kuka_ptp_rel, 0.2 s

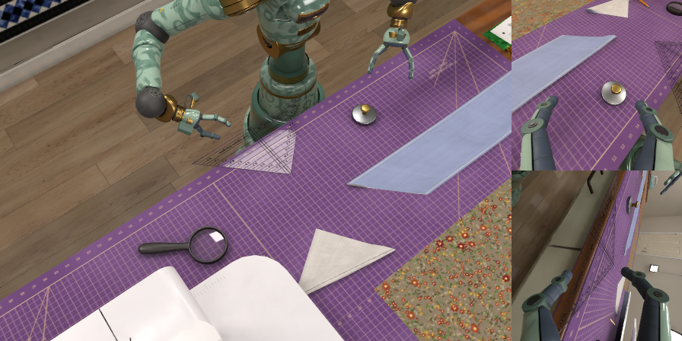R joints -48 30 60 119 115 -79 -74, 191 -338 43, 60 64 -49, 32 37 87, 50, tips 0 -31 97, 0 30 97. L joints 103 53 -105 142 -130 50 -32, 336 33 113, 48 -52 -71, -73 -68 0, 80, tips 0 46 96, 0 -45 97. Torso joints 397. Camera 859 -655 1072, -44 26 -86, 58 81 -5

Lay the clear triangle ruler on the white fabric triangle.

R: PTP_REL {A1 0.10, A2 -0.44, A3 -3.44, A4 -3.03, A5 -1.03, A6 1.16, A7 -3.96}
L: PTP_REL {A1 0.11, A2 0.01, A3 0.04, A4 0.02, A5 0.15, A6 0.02, A7 -0.03}
L: GRIP(79.9)
